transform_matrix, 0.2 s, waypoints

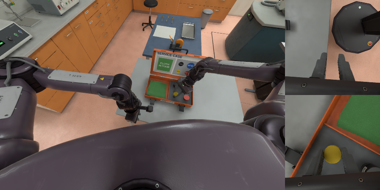R 422 -332 854, -6 33 -94, 98 18 0, 35. L 271 -13 946, -7 -16 -98, -91 42 -1, 22. Base. Head -10 62. Camera 119 -14 1499, 46 -8 -88, -17 -98 0
right matrix: -0.166 0.984 -0.061 0.422 0.927 0.177 0.331 -0.332 0.337 -0.002 -0.942 0.854; gripper: 0.035
left matrix: -0.420 -0.905 -0.066 0.271 -0.891 0.425 -0.162 -0.013 0.174 -0.009 -0.985 0.946; gripper: 0.022
base: 0.000 0.000 0.000
head: -0.175 1.081

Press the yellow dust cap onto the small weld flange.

right matrix: -0.167 0.984 -0.058 0.422 0.927 0.177 0.330 -0.333 0.335 0.001 -0.942 0.841; gripper: 0.025
left matrix: -0.420 -0.905 -0.066 0.271 -0.890 0.425 -0.162 -0.013 0.175 -0.010 -0.985 0.947
